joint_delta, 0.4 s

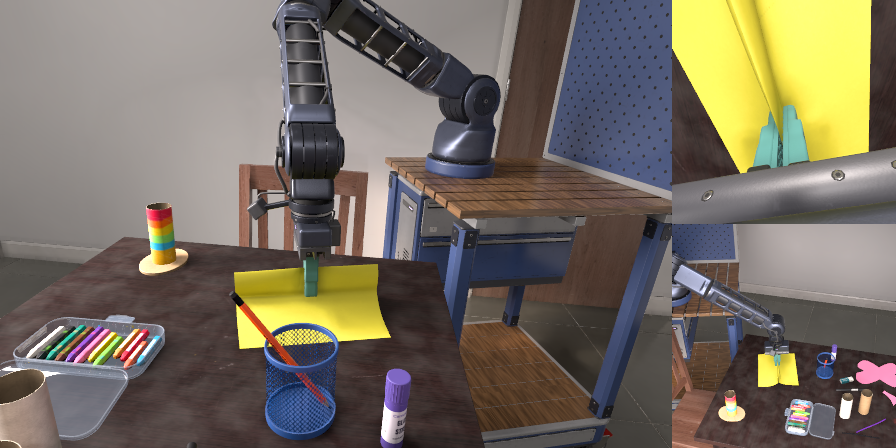R joints -12 63 53 95 -60 54 -91, 667 480 42, -1 3 -100, -2 -100 -3, 2. Camera 760 1106 390, -19 -92 -35, -98 19 4

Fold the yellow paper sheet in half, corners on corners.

R583470572562490374501502
